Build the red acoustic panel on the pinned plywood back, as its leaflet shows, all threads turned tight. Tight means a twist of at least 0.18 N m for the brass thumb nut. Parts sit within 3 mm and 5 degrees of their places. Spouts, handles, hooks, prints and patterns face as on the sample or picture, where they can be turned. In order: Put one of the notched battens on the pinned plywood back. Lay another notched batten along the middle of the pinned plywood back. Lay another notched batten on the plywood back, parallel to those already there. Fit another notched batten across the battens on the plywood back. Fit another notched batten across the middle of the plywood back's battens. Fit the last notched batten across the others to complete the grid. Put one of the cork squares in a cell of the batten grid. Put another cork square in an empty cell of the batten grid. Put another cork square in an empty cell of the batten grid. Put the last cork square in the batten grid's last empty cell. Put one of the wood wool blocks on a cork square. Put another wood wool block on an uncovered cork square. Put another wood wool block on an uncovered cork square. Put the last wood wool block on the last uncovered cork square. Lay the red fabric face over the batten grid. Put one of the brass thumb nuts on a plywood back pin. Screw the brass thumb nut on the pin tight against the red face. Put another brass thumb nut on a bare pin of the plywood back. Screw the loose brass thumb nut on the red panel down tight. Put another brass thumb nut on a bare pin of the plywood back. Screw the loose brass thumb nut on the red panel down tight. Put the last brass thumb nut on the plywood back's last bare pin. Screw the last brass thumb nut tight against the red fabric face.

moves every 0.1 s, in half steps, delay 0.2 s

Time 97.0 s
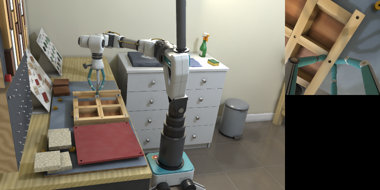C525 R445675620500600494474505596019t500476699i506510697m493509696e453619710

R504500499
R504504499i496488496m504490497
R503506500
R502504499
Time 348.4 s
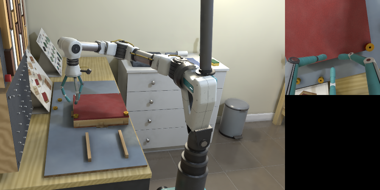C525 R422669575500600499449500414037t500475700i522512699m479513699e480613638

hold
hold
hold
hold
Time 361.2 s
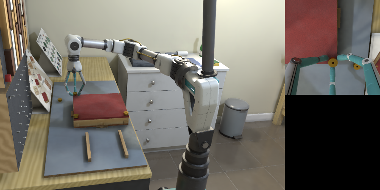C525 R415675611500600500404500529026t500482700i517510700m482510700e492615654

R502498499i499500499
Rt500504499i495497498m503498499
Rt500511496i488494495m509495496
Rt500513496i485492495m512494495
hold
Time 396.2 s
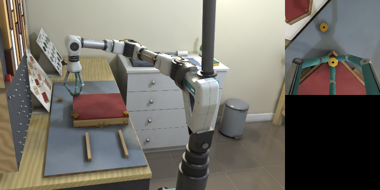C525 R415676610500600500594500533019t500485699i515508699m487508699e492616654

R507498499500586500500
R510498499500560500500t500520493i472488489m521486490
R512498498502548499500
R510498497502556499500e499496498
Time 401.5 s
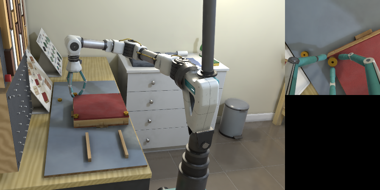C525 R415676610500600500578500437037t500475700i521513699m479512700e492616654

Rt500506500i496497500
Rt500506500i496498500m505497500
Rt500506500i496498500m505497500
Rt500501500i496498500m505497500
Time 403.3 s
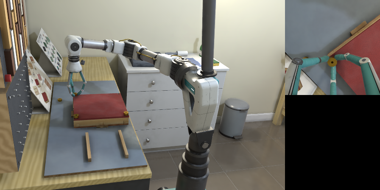C525 R415676610500600500550501413019t500484699i516503699m489510699e492616654

R502496493500584500500i471499490m518477490
R502496493498564501500i470502490m516475490
Ri469505490m514472489
Ri469506490m513470489
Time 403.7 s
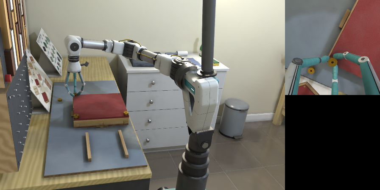C525 R415676610500600501510501400019t500484699i516499698m492513699e492616653

Ri469507490m513469489
Ri468508490m513468488
hold
Rt501516495i478500493m514481492
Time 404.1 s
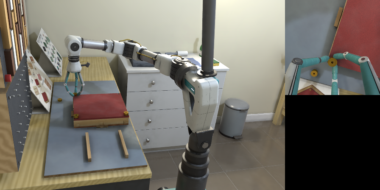C525 R415676610500600500503501400019t500484699i516500698m492512699e492616654

Rt500506498i492501498m504492498
Rt500499500i501500500m499500500
Rt500499500i501502500m499501500
Rt500499500i501503500m498501500
R503496495t500500499i501503500m497501500
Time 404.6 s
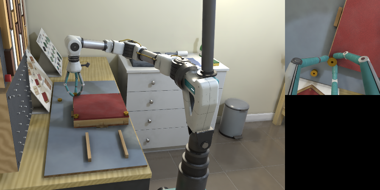C525 R415676610499600500502500400023t500481700i518498698m491513699e492616654

Rt500497499i503505500m493503500
Rt500495500i504508501m491501501
Rt500495500i502508501m492499501
Rt500497500i500506500
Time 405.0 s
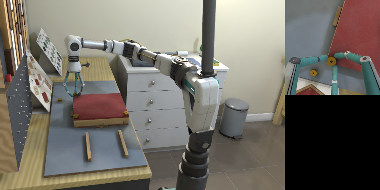C525 R415676609499600500502500400030t500477699i521504699m486515699e492616653

Rt500501500i500504500m497499500
Ri500502500
Rt500501500
Rm500499500
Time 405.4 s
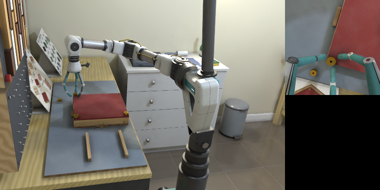C525 R415676609499600500502500400037t500475699i522512699m478513700e492616654

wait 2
R503496503
R502496506t500502500i498499500m503498500
Rt500505500i496498500m505497500
hold
R503496500502500499500t500505500i496498500m505497500
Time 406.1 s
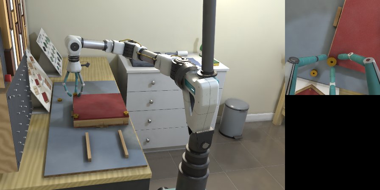C525 R415676610500600500502500400032t500477699i520511699m481511700e492617654

Rt500504500i496498500m505497500
Rt500504500i496498500m505497500
R503498497500500500500t500499500i496498500m500500499
Rt500504499i496498499m506496498
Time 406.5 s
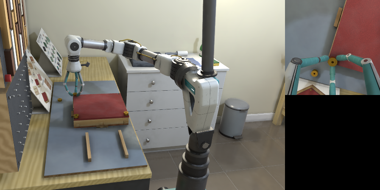C525 R415676610500600500502500400023t500481700i515508700m485509700e492616654

Rt500512496i487493495m516491494
Rt500515495i483491493m520489492
R503496497500502500500
R503496497500512500500
R503496495500522500500i484491493m518490493
R504496492500530500500t500514495i482490492m519489492
R502496490500538500500t500516494i479489491m521488491
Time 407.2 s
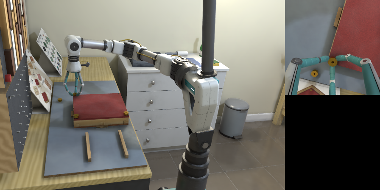C525 R415676610500600500499500400019t500484699i515508699m487508699e492616653

R501496492500552500500t500519494i476489491m523486490e496496495
R501496492500566500500t500520493i475490490m523485489
R501496494500578500500i475492490
R499496496500584500500i474494491m522483490
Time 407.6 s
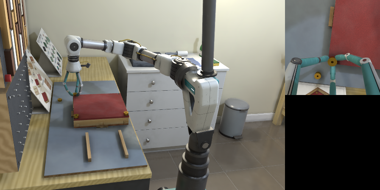C525 R415676610500600500478501403019t500483699i515504698m488509699e491616653

R499494496498586501500i473497491m520481490
R499494496500582503500i472499490m518478490
R499494496500562503500i471502490m516476490
Ri470505490m514473490
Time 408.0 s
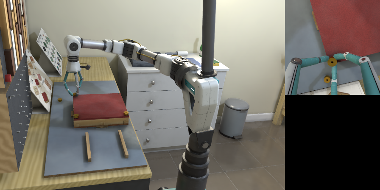C525 R415676610501600500439501421019t500483698i516500698m492512698e491616653

R498494494500518500500i470507491m512471490
Ri469509491m511469489
hold
hold
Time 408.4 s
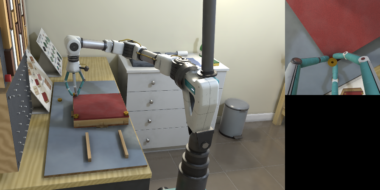C525 R415676610501600501424501435019t500483698i516498698m493513698e491616653

Rt501515495i479502494m513481492
Rt500505498i493502498m503492498
Rt500499500i500501500m499500500
R501494494t500499500i501502500m498500500
Rt500499500i501503500m497501500
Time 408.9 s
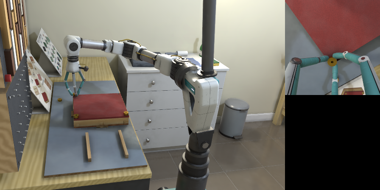C525 R414676610501600501424501435022t500481699i518497698m493513698e491616653

Rt500499500i501503500
Rt500496499i504505500m493503500
Rt500495500i503508501m490501501
Rt500495500i502509501m491499501
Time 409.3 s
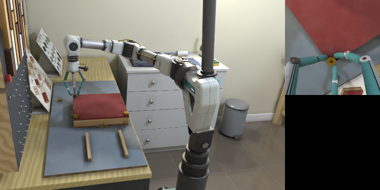C525 R414676610501600500424501436028t500477699i520501698m489514698e491616653

Rt500499501i500507501m494498501
Rt500502500i500504501
Rt500502500i500502501
Rt500501500
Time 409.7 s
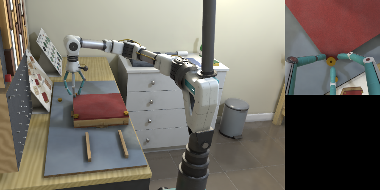C525 R414676610501600500423501436037t500475699i522511699m479513700e491616653

Ri500501500
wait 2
R502476499
R500456500500498500500m499500500
R491440502500484500500
R483440504500468500500
R475452505500444500500
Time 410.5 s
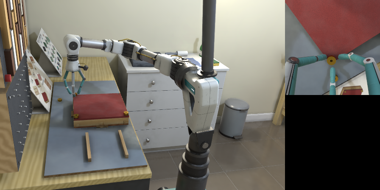C525 R414672610501600500424501435037t500475699i522512699m479513700e490615652

R471468506500424500500
R467480507500410500500
R465488508501402502500
R462492508501400502500
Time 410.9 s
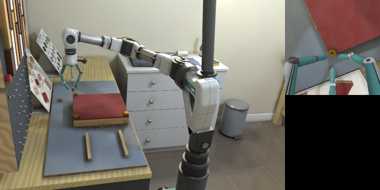C525 R410666611501600500446500416037t500475699i522512699m478513700e488612649

R461496509500400503500e476490471
R461496509500400500500
R461496509500400500500
R461496509500400500500
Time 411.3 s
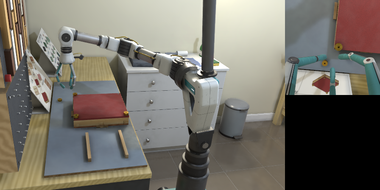C525 R404665612500600500495500400037t500475699i522512699m478513700e484611644

R461498509500400503500
R464502510500400503500
R466506510501402502500
R471516509501410502500
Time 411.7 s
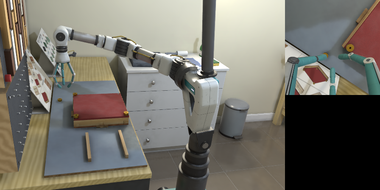C525 R397665614500600500546500411037t500475699i522512699m478513700e481610639

R472526507500424500500
R478546505500448500500
R487560503
R496568501
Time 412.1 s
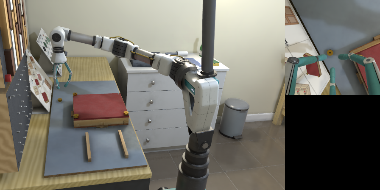C525 R392668616500600500581500441037t500475699i522512699m478513700e478611635

R500564500
R502544499
hold
hold
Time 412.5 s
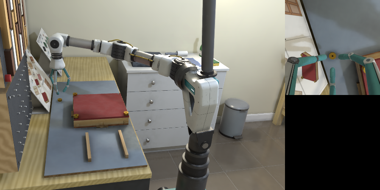C525 R390678616501600500586499448037t500475699i522512699m478513700e478615635

hold
R504498499
hold
R504500499
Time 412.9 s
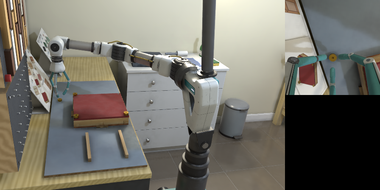C525 R390681616500600500586500448037t500475699i522512699m478513700e478616635

R505510496
R505522496
R505530496
R505532496
R506532498
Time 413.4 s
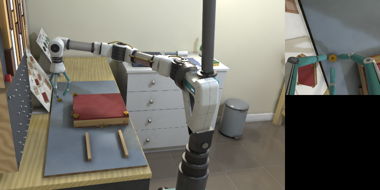C525 R390683616500600500586500448037t500475699i522512699m478513700e478617636

R504530499
R504522499
hold
R503502497
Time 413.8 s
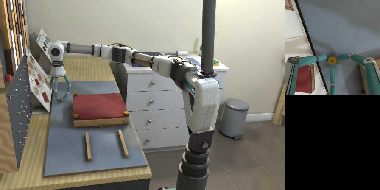C525 R390688616500600500586500448037t500475699i522512699m478513700e478619636

Rt500502500i498499500m502498500
Rt500504500i496498500m504497500
Rt500504500i496498500m504497500
Rt500504500i496498500m504498500
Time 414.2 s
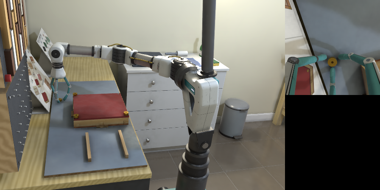C525 R390689616500600500586500448035t500476699i521512699m479512700e478620636

Rt500504500i496498500m505498500
Rt500504500i496498500m504498500
Rt500504500i496497500m505497500
Rt500502500i497498499m503498499
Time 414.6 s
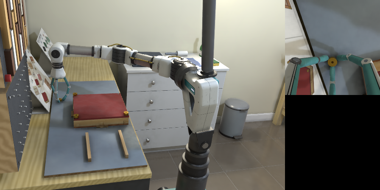C525 R390689616500600500586500448024t500482699i516509700m485509700e478620636

Rt500507497i490494496m510494496
Rt500512495i484491493m516491493
Rt500513495i483490493m517490493
hold
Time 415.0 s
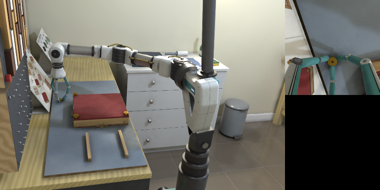C525 R390689616500600500586500448021t500483699i515508699m486508699e478620636

Ri483490493
Rm517491493
hold
hold
R504474499
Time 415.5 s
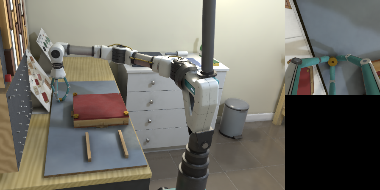C525 R390689616500600500586500448019t500484698i514508699m486508699e478620636

R504448499
R503408497
R503380497
R514368498501496502500
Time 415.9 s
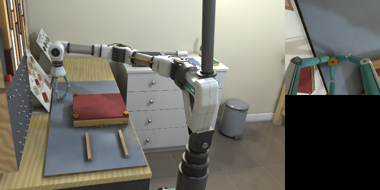C525 R390684616500600500586500448019t500484698i514508699m486508699e478617636

R527374501501488502500
R545402504500458500500
R560434507500426500500
R576464507500402500500
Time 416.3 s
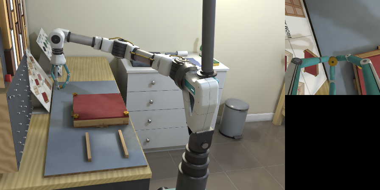C525 R393665616499600500589501454019t500484698i514508699m486508699e479610637

R589482509500390500500e554506574
R597490510499384498500e561510576
R600496510500382497500t500511497i482490493m517492494e563508572
R601498509500382497500
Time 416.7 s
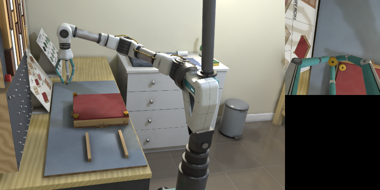C525 R405661618499600500600501506019t500484698i514508699m486508699e488609648

R601498509500382497500
R601496509499382498500
R600496510499382498500
R600496510499382498500
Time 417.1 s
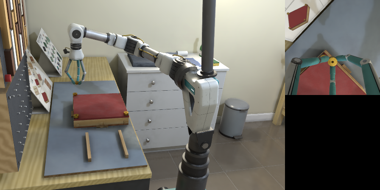C525 R420661619500600500577500564020t500484699i514508699m487508699e498611659

R600496510499384498500
R600496510500384500500
R600498510502382499500
R600498510502382499500
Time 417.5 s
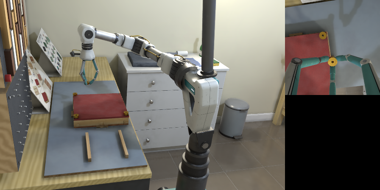C525 R435661621499600500525500597020t500484699i514508699m487508699e508614667

R600498510500382497500
R600496510500382497500
R600496510499382498500
R600496510499382498500
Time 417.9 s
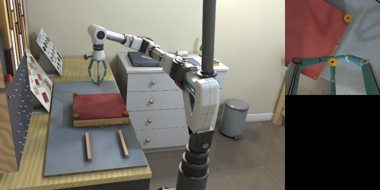C525 R450661623500600500463500593020t500484699i514508699m487508699e519616673

R599498509499382498500
R596498509499382498500
R590500508502386499500
R576502507502406499500
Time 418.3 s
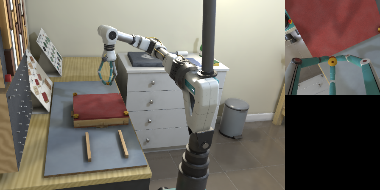C525 R465661624500600500416500554020t500484699i514508699m487508699e530617678

R562506506502430499500
R541506502499458498500
hold
hold
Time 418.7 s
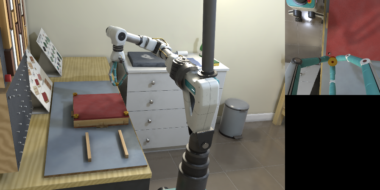C525 R475662626500600500401500513020t500484699i514508699m487508699e539618680

hold
hold
hold
R503516500e508508504
R503536500e515512506
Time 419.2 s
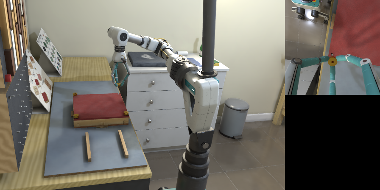C525 R476663626500600500400500510020t500484699i514508699m487508699e540618680

R503554500
R503558500
R503548497
R503534497
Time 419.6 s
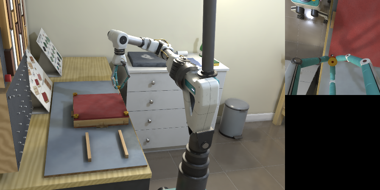C525 R476669626500600500400500510020t500484699i514508699m487508699e542620681

R503520497
R503512497
R503508497
R502504499
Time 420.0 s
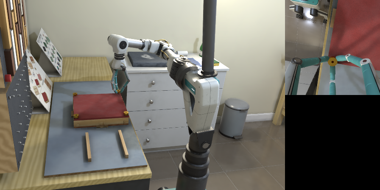C525 R476674626500600500400500510020t500484699i514508699m487508699e543620681

R502502499
hold
hold
R503500497500546500500
R503500497500590500500
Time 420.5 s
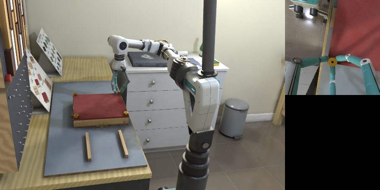C525 R476675626500600500400500510020t500484699i514508699m487508699e544620681

R503500497500630500500
R502500496500646500500
R502500496500654500500e501504502
R502498496500656500500
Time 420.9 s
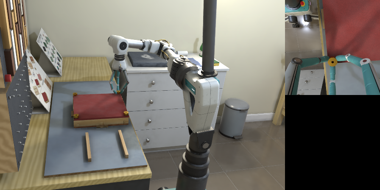C525 R476675626500600499414500551020t500484699i514508699m487508699e544619681

R500498497500656500500
R500500497500656500500
R500500497500656500500
R500498497500656500500
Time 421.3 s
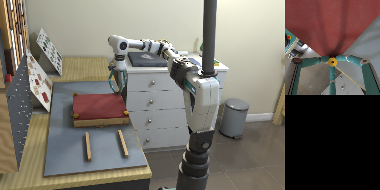C525 R477675626500600499478501598020t500484699i514508699m487508699e544620681

R502498499500656500500e504504502
R502498499500656500500
R502500499500656500500
R502500499500654500500
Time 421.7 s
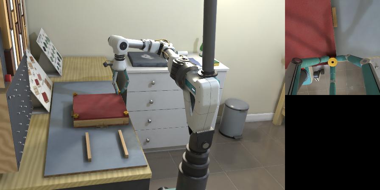C525 R477675626500600499557500582020t500484699i514508699m487508699e544620681

R502498499500654500500i481491492m517490493
R502498499500654500500
R502498499502656499500e498502501
R502498499502656499500
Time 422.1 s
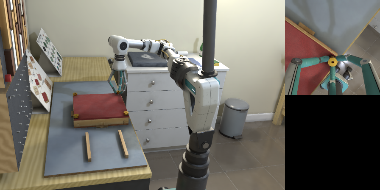C525 R476675626500600499599500515019t500484699i514508699m486508699e544619681

R502498499500656500500
R503498500500656500500
R503498500500654500500
R503498500500654500500e501504502
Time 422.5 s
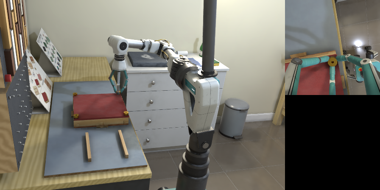C525 R476675626500600500578500438019t500484699i514508699m486507699e544619681

R502498499500654500500i483490493m518492493
R503498497500656500500
R503498497500656500500
R504498499502648499500t500508498i486493495m513494495
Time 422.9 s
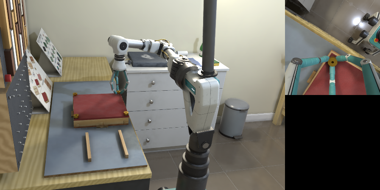C525 R476675626500600500508500400019t500484699i514508699m486508699e544619681

R504498499500610500500t500503500i495498499m504498499
Rt500499500i500501500m499500500
Ri501501500m499500500
R503498497500510500500t500498500i502501500m499500500
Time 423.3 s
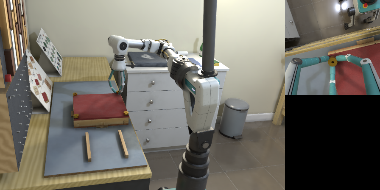C525 R476675626500600500440500420021t500483699i515509699m486509699e544619681

Rt500498500m499501500
hold
hold
R502498499500492500500t500499500i502501500m497501500
